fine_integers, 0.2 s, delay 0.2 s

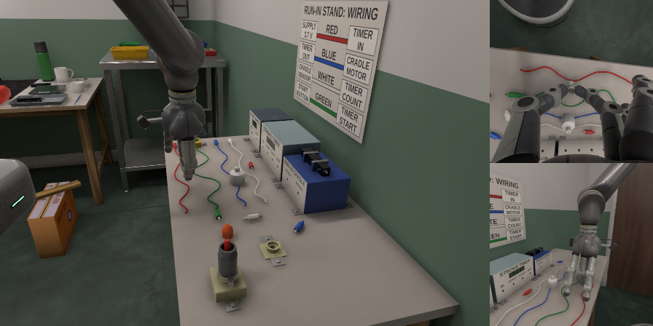R 407 357 846, -2 7 -100, -32 95 8, 11, tips 0 -18 176, 30 112 167, 0 15 178, -30 111 168. Camera 541 -381 1221, 1 90 -44, 100 -1 2
40668,35694,84557,5028,-30895,-1179,1056,0,-1843,17552,3034,11161,16727,0,1544,17761,-3034,11057,16829

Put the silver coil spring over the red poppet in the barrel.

43541,27713,88205,5008,-30865,-1181,0,0,-1249,17334,3034,9861,17473,0,364,17328,-3034,10019,17388
